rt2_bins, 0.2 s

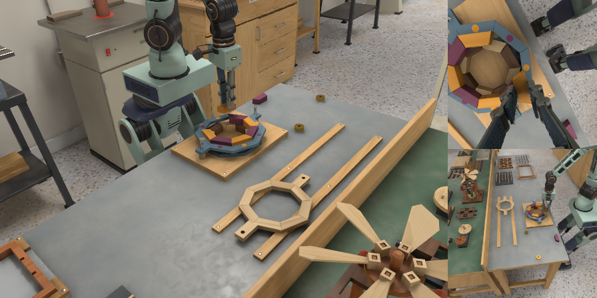R 329 -15 111, 0 1 -100, -97 23 0, 23. Base. Camera 1081 -785 662, -59 58 -56, 73 68 -5

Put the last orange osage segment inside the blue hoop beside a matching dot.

0 127 109 123 127 128 110 233 128 128 128
